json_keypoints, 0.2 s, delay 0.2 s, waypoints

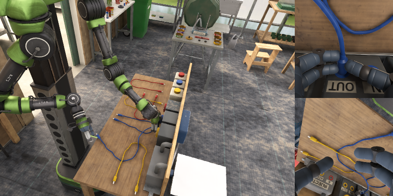R 256 -251 992, 35 -5 -94, -55 80 -25, 30, tips 0 -24 130, 12 23 131, -12 23 131. L 581 37 865, 25 -2 -97, 8 100 0, 6, tips 0 10 125, 12 -13 131, -12 -14 132. Base. Camera 654 -804 1895, -14 73 -67, 96 26 8
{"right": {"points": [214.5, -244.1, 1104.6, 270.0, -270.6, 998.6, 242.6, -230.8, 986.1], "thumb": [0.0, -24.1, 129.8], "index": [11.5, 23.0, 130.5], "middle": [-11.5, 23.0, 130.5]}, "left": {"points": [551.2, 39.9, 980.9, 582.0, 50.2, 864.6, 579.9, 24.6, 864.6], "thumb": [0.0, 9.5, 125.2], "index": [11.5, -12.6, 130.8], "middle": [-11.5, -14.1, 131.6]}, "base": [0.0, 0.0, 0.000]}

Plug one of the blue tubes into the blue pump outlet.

{"right": {"points": [282.2, -265.0, 1085.4, 326.6, -300.3, 976.8, 322.1, -250.8, 970.4], "thumb": [0.0, -23.9, 129.2]}, "left": {"points": [550.4, 40.9, 982.8, 582.0, 64.8, 866.4, 577.6, 12.1, 866.5], "thumb": [0.0, 25.5, 129.6], "index": [11.5, -24.6, 130.7], "middle": [-11.5, -24.2, 130.5]}, "base": [-0.6, -0.1, 0.000]}
